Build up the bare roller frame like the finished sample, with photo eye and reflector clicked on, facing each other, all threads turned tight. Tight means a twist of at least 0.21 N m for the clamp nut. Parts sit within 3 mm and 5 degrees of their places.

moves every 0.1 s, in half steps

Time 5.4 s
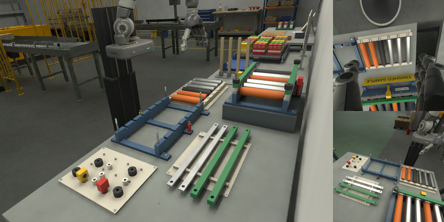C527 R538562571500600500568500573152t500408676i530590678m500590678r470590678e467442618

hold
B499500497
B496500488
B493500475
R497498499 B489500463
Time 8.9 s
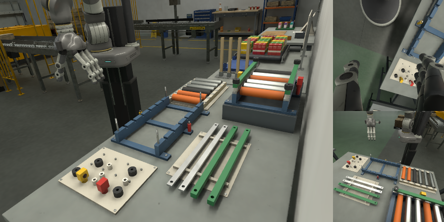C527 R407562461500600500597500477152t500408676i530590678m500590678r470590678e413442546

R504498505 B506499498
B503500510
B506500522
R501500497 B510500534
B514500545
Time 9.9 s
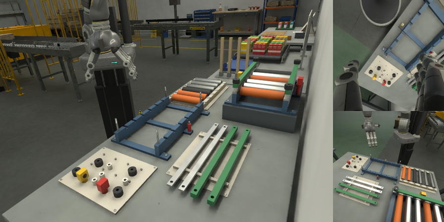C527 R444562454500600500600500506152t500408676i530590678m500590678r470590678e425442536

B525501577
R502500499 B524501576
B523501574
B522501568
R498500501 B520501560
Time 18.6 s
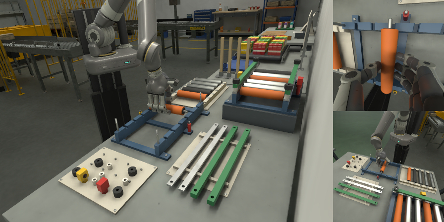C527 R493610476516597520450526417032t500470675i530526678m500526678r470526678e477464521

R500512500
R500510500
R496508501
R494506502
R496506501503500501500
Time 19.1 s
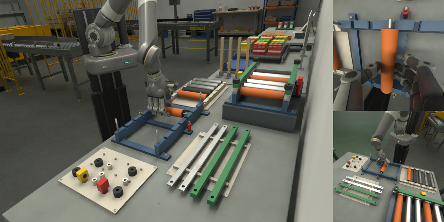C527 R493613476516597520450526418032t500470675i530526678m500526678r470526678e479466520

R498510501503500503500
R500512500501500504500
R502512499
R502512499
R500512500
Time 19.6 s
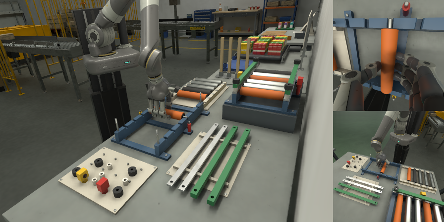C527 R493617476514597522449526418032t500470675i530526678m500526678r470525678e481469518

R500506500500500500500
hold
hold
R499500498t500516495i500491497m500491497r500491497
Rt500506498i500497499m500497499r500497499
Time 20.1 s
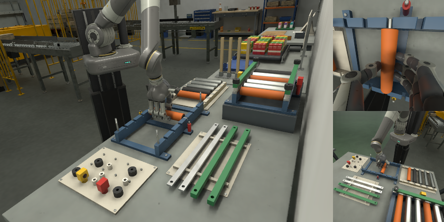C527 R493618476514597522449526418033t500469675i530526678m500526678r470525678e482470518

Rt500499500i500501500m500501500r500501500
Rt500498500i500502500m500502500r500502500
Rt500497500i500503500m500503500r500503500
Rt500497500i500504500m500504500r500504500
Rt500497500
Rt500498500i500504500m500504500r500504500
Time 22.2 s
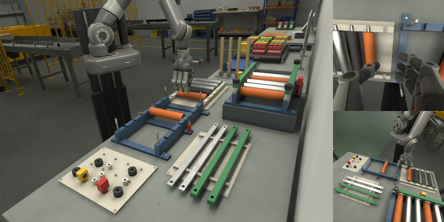C527 R523604526503600505447506416045t500464675i530533678m500533678r470533678e476461569

R555500596486500509500
R557500595486500509500e493534584
R558500597488500508500e496526556
R557500595488500508500e501522535
R555502596488500508500e506524527
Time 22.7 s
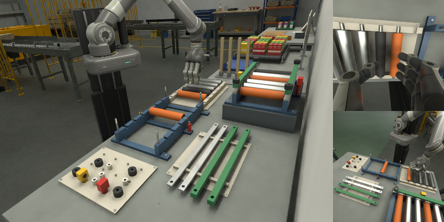C527 R539604552494600492447490416045t500464675i530533678m500533678r470533678e475469588

R555502596487500506500e512526519
R556502598487500506500e519532515
R557500595488500508500e526538511
R556502593490500507500e530548516
R556506593493500504500e529560526
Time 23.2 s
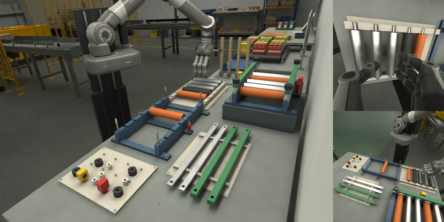C527 R555604578487597480448476418045t500464675i530533678m500533678r470533678e481480593

R554514592494498502500e526568530
R549518583e527570525
R535524558500500500500
R519524534
R509516514
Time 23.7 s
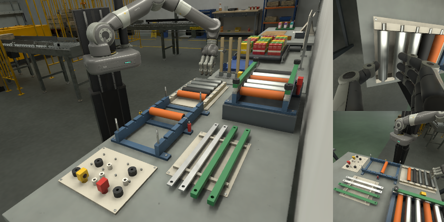C527 R565610595486596478448474419045t500464675i530533678m500533678r470533678e487497599

hold
hold
hold
hold
R498518501
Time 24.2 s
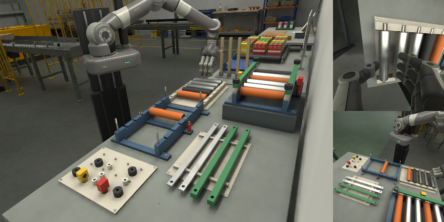C527 R565610595486597478448474418045t500464675i530533678m500533678r470533678e487497599

R497540503
R499548503
R501544502
R497536499
R498526501
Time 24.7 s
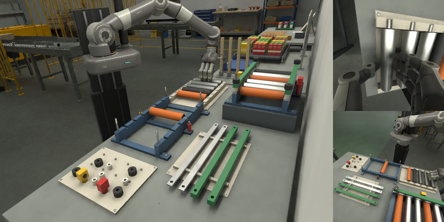C527 R565622595486597478448474418045t500464675i530533678m500533678r470533678e490504600

R498514501
R500504500
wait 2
Rt500503500i500496500m500496500r500496500
Rt500510500i500490500m500495500r500495500
Ri500495500
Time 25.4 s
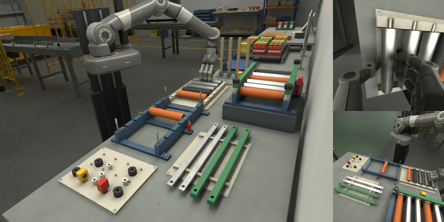C527 R565623595486597478448474418041t500467675i530530678m500531678r470531678e490505600

Rt500504500i500495500m500495500r500495500
Rt500497500i500500499m500495500r500495500
Rt500504499i500498500m500498500r500498500
Rt500514496i500494498m500495498r500495498
Rt500524492i500489497m500492497r500492497
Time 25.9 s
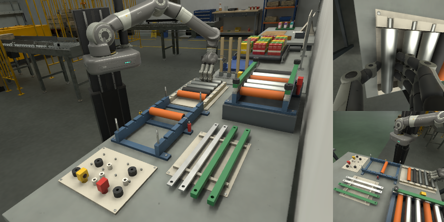C527 R564623595486597478448474418035t500469676i530527678m500528678r470528678e490505600

R500498500t500525491i500488497m500490497r500489497
R499480498i500487497m500489497r500489497
R499458498
R497432497i500487496
R491416490
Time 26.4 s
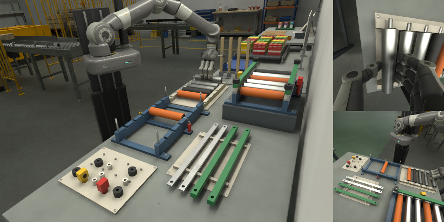C527 R564615595486597479448475418032t500472675i530527678m500528678r470528678e488499599

R483408474502500499500
R473412454e471414469
R463426436504502499500e469408453
R457442421505500496500e464410451
R450460415507500496500
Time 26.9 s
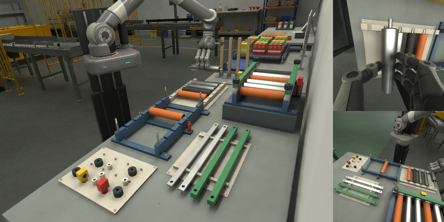C527 R558596584488598481448478418032t500472675i530527678m500528678r470528678e479476590

R447472410509500495500
R444486407509500495500
R444494407509500495500
R444496408509500495500
R446496408508500493500
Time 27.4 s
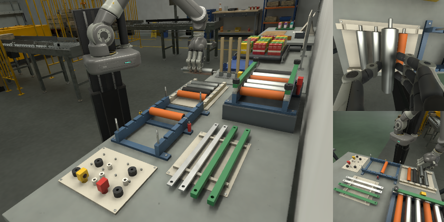C527 R541591556495599491447490416032t500472675i530527678m500528678r470528678e470458575

R446496406508500493500
R444498407509500495500
R444498407509500495500
R446498406509500495500
R446496408508500493500
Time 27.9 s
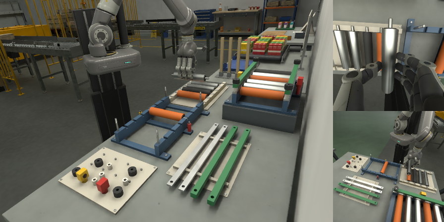C527 R526591531501600500447501415032t500472675i530527678m500528678r470528678e463449557

R446496408510500493500
R444498407511502495500
R444498407509502495500
R446498406508500493500
R446498408508500493500
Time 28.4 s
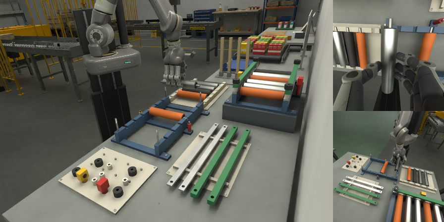C527 R512591509507599508447511416032t500472675i530527678m500528678r470528678e456446539

R444498408509500495500
R444500407509500495500
R446504406508500493500
R446510408508500493500
R447522410507500496500
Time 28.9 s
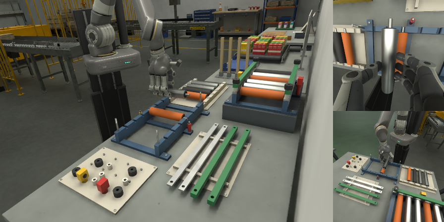C527 R497592483514598517448522417032t500472675i530527678m500528678r470528678e454448522

R450534415t500522492
R459552429502500499500e525540433
R469564447e528546435
R482558470e521538452
R492542488e514526471
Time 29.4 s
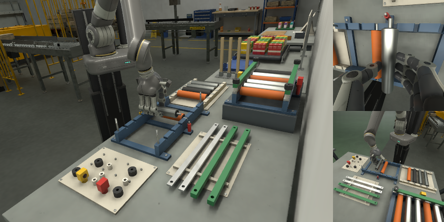C527 R486605464515597521449526418032t500472675i530527678m500528678r470528678e459458504

R497520499e507512487
Re501502497
hold
R500498500499500498500
R500498500
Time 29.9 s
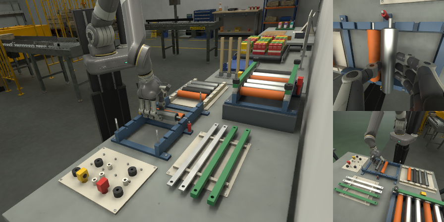C527 R485610464516597520449525418032t500472675i530527678m500528678r470528678e460460502

hold
hold
R501502502
R501508502
R500510500
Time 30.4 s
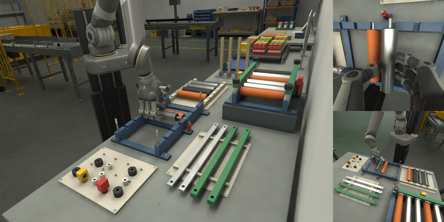C527 R485611464516597520449526418032t500472675i530527678m500528678r470528678e460460502

R500510500
R498508501
R494506502
R496506501501502502500
R498508501503502503500
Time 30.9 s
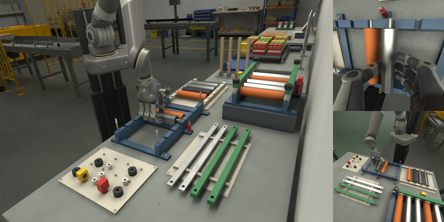C527 R485613464516597520448526418032t500472675i530527678m500528678r470528678e461462500

R502512499503500503500
R502514499
R502512499
R499510498
hold
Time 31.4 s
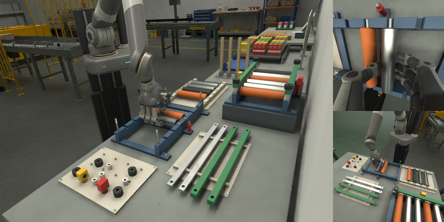C527 R485617464514597522448526419032t500472676i530527678m500528678r470528678e463465498

hold
R500498500
hold
R500500500t500516495i500490497m500492498r500491498
Rt500506498i500496499m500497499r500497499
Rt500499500i500501500m500501500r500501500
Rt500498500i500502500m500502500r500502500
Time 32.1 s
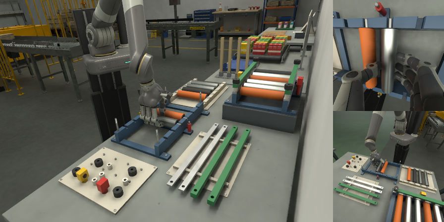C527 R485618464514597522448526419035t500470676i530528678m500529678r470529678e464465498

Rt500497500i500503500m500503500r500503500
Rt500496500i500504500m500504500r500504500
Rt500495500i500504500r500504500
Rr500502500
hold
Rt500499500
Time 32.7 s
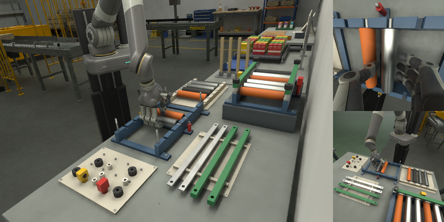C527 R485617464514597522448526419045t500464676i530533678m500533678r470533678e463465498

R500496500
R500478500
R501458502
R505448511
R514450525
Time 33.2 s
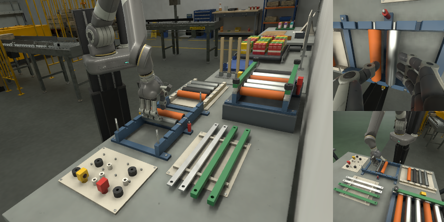C527 R486608466515597521448526419045t500464676i530533678m500533678r470533678e461460503

R529464552499500503500
R545480576
R554490592495500504500
R556496593492500507500e522486577
R555498596490500507500e526490582
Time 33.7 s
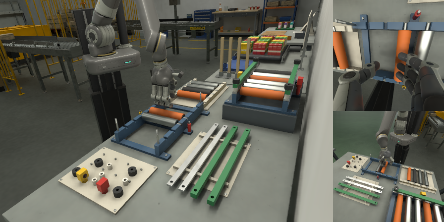C527 R499604487511598516447520418045t500464676i530533678m500533678r470533678e463454520

R558500597488498508500e522492585
R555500596488498508500e522496585
R554500592488500508500e518500578
R554500592488500508500e513502567
R557500595488500508500e510504560
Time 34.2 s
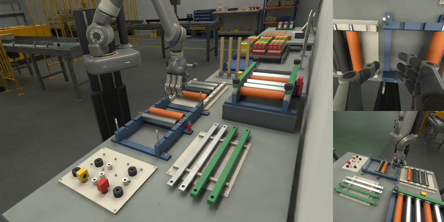C527 R513604510503600506447507416045t500464676i530533678m500533678r470533678e469453541

R558500597487500506500e514508565
R558500597487500506500e518516578
R555500596488500508500
R555500596486500509500
R555500596486500509500
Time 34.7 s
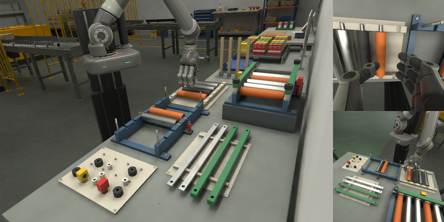C527 R530604539495600492447491416045t500464676i530533678m500533678r470533678e474458563

R555500596488500508500
R557502595488500508500
R557502595487500506500
R557504595489500505500
R554506594491498505500
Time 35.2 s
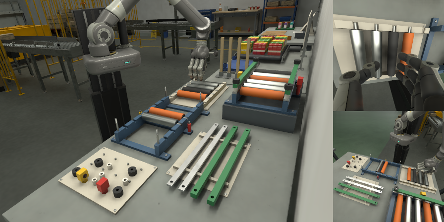C527 R545604562488598482447478418045t500464676i530533678m500533678r470533678e479471584

R553512590495498504500
R549518583497500503500
R536522562
R522524537
R509516514
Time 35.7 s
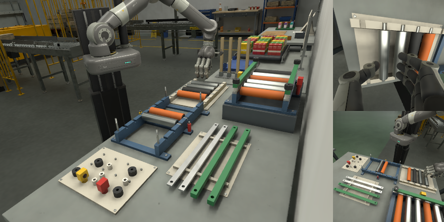C527 R556610582485596478448474419045t500464676i530533678m500533678r470533678e485486593

R501506504
hold
hold
R499520498
R498540501499500498500
R498548501
